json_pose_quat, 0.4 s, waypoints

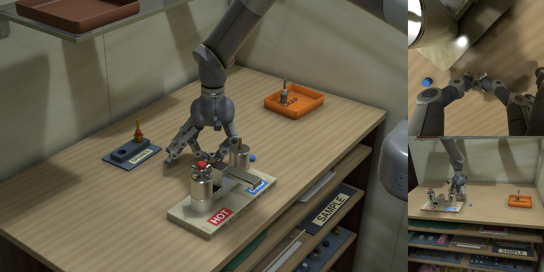R 691 -124 39, 0 0 -100, 74 67 0, 16, tips 0 -21 175, 30 113 166, 0 18 177, -30 110 169. Camera -88 923 860, 53 -68 -51, -79 -61 0
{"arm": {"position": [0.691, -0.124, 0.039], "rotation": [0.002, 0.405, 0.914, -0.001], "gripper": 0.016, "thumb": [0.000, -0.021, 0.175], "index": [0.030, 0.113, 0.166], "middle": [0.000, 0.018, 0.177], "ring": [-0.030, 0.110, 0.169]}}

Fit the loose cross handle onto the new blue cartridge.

{"arm": {"position": [0.665, -0.116, 0.119], "rotation": [0.003, 0.401, 0.916, -0.001], "gripper": 0.001, "thumb": [0.000, -0.005, 0.169], "index": [0.030, 0.100, 0.174], "middle": [0.000, -0.007, 0.167], "ring": [-0.030, 0.109, 0.170]}}
